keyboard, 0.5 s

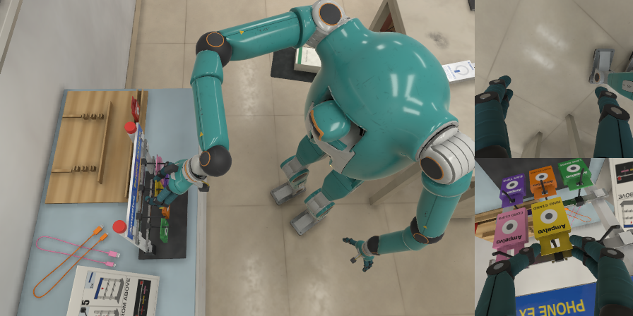R -196 875 290, -71 71 -4, -8 -14 -99, 45, tips 0 -28 146, 12 32 147, -12 36 147. L 572 1565 213, 0 100 0, -55 0 84, 126, tips 0 75 145, 12 -74 147, -12 -74 147. Base. Camera 1916, 2 92 40, 100 -3 0

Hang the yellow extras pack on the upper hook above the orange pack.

R> z7 thumb 0 -9 1 index 0 10 1
